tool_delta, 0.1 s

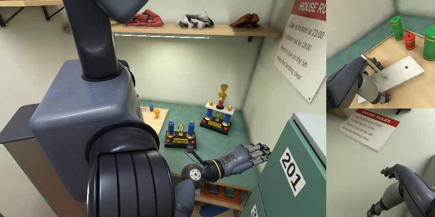R 294 464 379, 81 54 22, 52 -84 14, 96, tips 15 -12 123, 21 106 124, 4 106 125, -13 107 122, -28 104 102. L -301 777 1055, 8 98 18, 92 0 -39, 68, tips 14 -5 124, 24 -88 125, 6 -88 125, -10 -41 66, -21 -40 59. Base. Camera 1602, -1 55 83, 100 1 0

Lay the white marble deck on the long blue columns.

R500500500t500500500i500500500m500500500r500500500l500500500 L499501502500500500501t500500500i500500500m500499500l500500500 B500500500
